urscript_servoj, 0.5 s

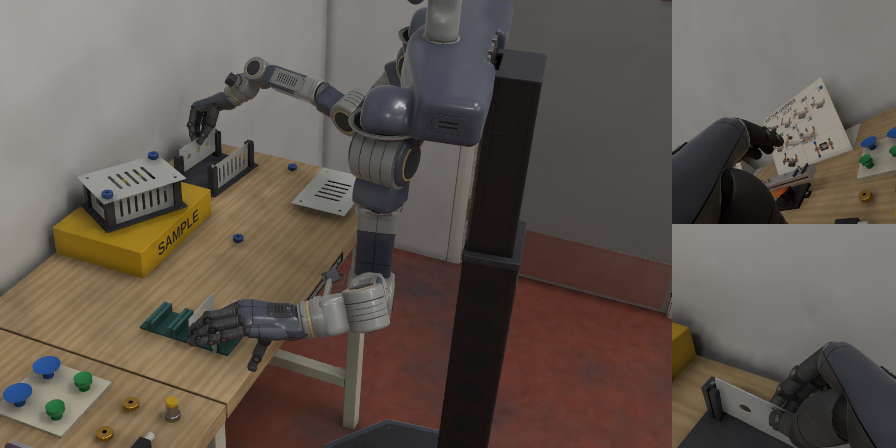R joints 36 52 -20 38 56 -58 -19, 678 -373 950, 13 47 -87, 99 -14 7, 0, tips 15 41 124, 21 54 125, 4 53 125, -12 51 122, -28 52 110. L joints 73 4 25 115 72 -87 -60, 262 518 1077, 61 21 -77, -72 -26 -64, 96, tips 15 12 123, 21 -106 124, 4 -106 125, -13 -107 122, -28 -104 102. Torso joints 681. Base. Camera -155 1536 2009, 20 -82 -54, -97 -25 4
servoj([0.6301, 0.9144, -0.3421, 0.6666, 0.9731, -1.0097, -0.3386]) # right
rq_move(255) # right
set_thumb([0.015, 0.041, 0.124]) # right
set_index([0.021, 0.054, 0.125]) # right
set_middle([0.004, 0.053, 0.125]) # right
set_ring([-0.012, 0.051, 0.122]) # right
set_little([-0.028, 0.052, 0.110]) # right
servoj([1.2804, 0.0645, 0.4370, 2.0148, 1.2553, -1.5249, -1.0388]) # left
rq_move(0) # left
set_thumb([0.015, 0.012, 0.123]) # left
set_index([0.021, -0.106, 0.124]) # left
set_middle([0.004, -0.106, 0.125]) # left
set_ring([-0.013, -0.107, 0.122]) # left
set_little([-0.028, -0.104, 0.102]) # left
set_torso([0.681])
set_base([0.000, 0.000, 0.0000])

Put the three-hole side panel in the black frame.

servoj([0.6195, 0.9069, -0.3308, 0.6225, 0.9875, -0.9767, -0.3831]) # right
set_thumb([0.015, 0.039, 0.125]) # right
set_index([0.021, 0.056, 0.125]) # right
set_middle([0.004, 0.055, 0.125]) # right
set_ring([-0.012, 0.053, 0.122]) # right
set_little([-0.028, 0.054, 0.110]) # right
servoj([1.2805, 0.0644, 0.4372, 2.0141, 1.2561, -1.5245, -1.0394]) # left
